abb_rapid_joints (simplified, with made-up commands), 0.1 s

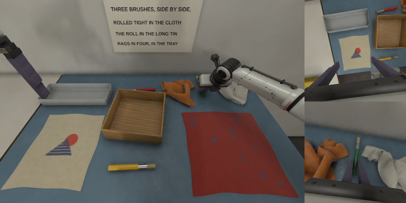R joints 66 36 -73 68 54 -59 35, 687 -273 16, 50 0 -87, 1 -100 1, 17. L joints -24 124 33 105 121 -86 30, 406 357 271, 0 0 -100, 0 -100 0, 128. Torso joints 374. Base. Head 0 48. Camera 149 0 522, 67 0 -74, 0 -100 0
T_ROB_R: MoveAbsJ [65.6,35.8,-73.2,68.1,53.9,-59.2,34.9], v10, fine, tool0;
T_ROB_R: g_MoveTo 16.7;
T_ROB_L: MoveAbsJ [-23.6,123.7,32.6,105.0,120.7,-86.5,30.3], v10, fine, tool0;
T_ROB_L: g_MoveTo 128.0;
Set_torso [374.3];
Set_base [0.0,0.0,0.0];
Set_head [0.0,47.9];

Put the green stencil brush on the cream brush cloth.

T_ROB_R: MoveAbsJ [66.0,36.0,-73.9,68.4,54.3,-59.1,35.2], v30, fine, tool0;
T_ROB_R: g_MoveTo 14.1;
T_ROB_L: MoveAbsJ [-23.7,123.7,32.5,105.0,120.7,-86.3,30.4], v10, fine, tool0;
Set_torso [375.3];
Set_base [-0.2,0.0,0.0];
